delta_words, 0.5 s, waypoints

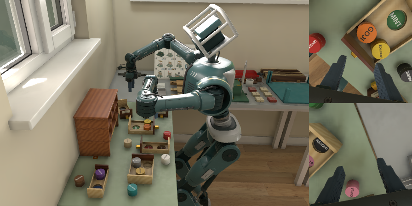R -146 730 1570, -1 100 0, 20 0 98, 56. L 1 743 1252, 6 100 4, -59 0 81, 49. Base. Camera 851, 1 47 88, 100 -1 0

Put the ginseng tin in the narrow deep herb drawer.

R right 0 L right 73 down 15 near 74 tipaway 6 cw 6 tipright 10 open 7 B500500500
